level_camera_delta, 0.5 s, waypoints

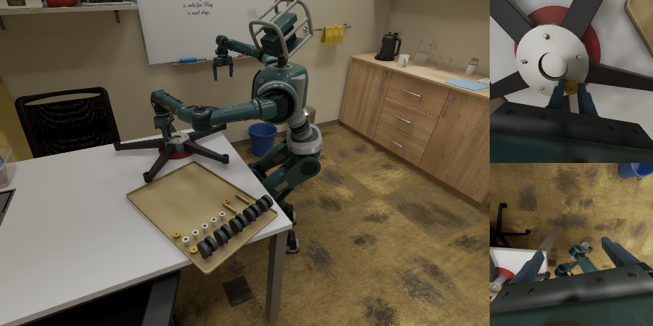R -138 501 1717, -1 100 0, 76 1 66, 110. L -389 646 1189, 1 100 0, -23 0 -97, 24. Base. Camera 733, 0 56 83, 100 1 0

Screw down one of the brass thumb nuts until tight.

R500500500 L497500500500426502515 B500500500
